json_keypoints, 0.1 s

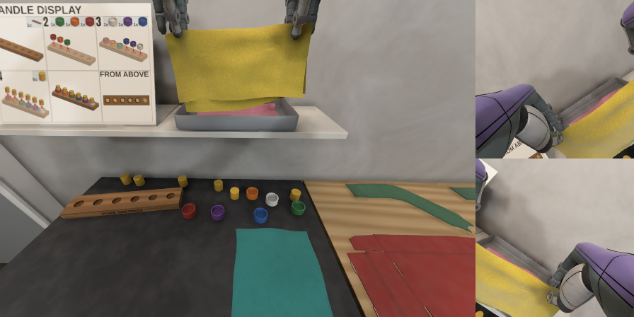R 504 -92 560, 23 0 -97, 97 0 23, 1, tips 14 39 123, 21 52 126, 4 58 124, -12 50 122. L 502 96 563, 24 0 -97, -97 0 -24, 0, tips 15 -40 123, 22 -52 125, 4 -58 124, -13 -51 122. Base. Head 0 35. Camera 173 0 535, 82 0 -57, 0 -100 0
{"right": {"points": [475.7, -91.9, 676.5, 493.3, -91.7, 557.3, 513.8, -91.7, 562.2], "thumb": [14.3, 39.1, 123.0], "index": [20.9, 52.2, 125.6], "middle": [3.7, 58.1, 124.3], "ring": [-12.2, 50.3, 121.5]}, "left": {"points": [473.9, 96.4, 679.1, 492.6, 96.4, 560.2, 512.3, 96.3, 565.0], "thumb": [15.0, -39.6, 123.4], "index": [22.0, -51.6, 125.4], "middle": [3.7, -58.0, 123.9], "ring": [-12.5, -50.7, 121.8]}, "base": [0.0, 0.0, 0.000], "head": [0.001, 0.612]}

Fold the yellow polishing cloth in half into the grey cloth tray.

{"right": {"points": [493.0, -91.8, 673.8, 509.6, -91.7, 554.5, 529.1, -91.7, 558.9], "thumb": [16.4, 47.2, 120.2], "index": [20.2, 44.3, 122.6], "middle": [3.7, 58.8, 124.3], "ring": [-12.2, 50.2, 121.5]}, "left": {"points": [491.7, 96.4, 678.5, 508.4, 96.4, 559.3, 527.9, 96.3, 563.7], "thumb": [16.5, -47.2, 121.1], "index": [20.8, -44.0, 122.5], "middle": [3.7, -58.7, 124.6], "ring": [-12.5, -51.2, 121.8]}, "base": [0.0, 0.1, 0.000]}
